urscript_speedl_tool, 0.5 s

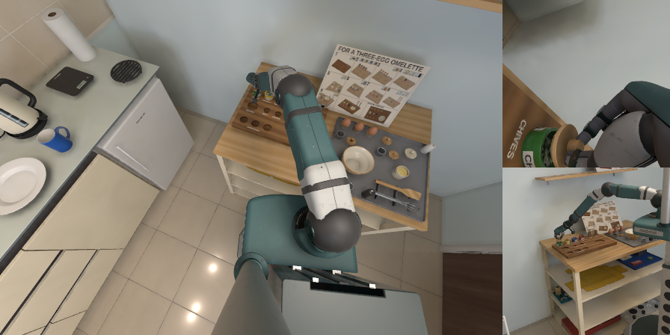R 34 773 812, 33 84 43, -71 -8 70, 2, tips 17 36 124, 16 62 125, 7 45 63. Base. Camera 1727, 0 92 39, 100 0 0

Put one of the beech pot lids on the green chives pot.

speedl(in_tool([-0.001, -0.002, 0.003, 0.03, -0.02, -0.08]), a=5)
rq_move(255)
set_thumb([-0.003, 0.000, 0.000])
set_index([-0.001, -0.002, 0.000])
set_middle([0.000, 0.000, 0.000])
set_base([0.000, 0.000, 0.000])
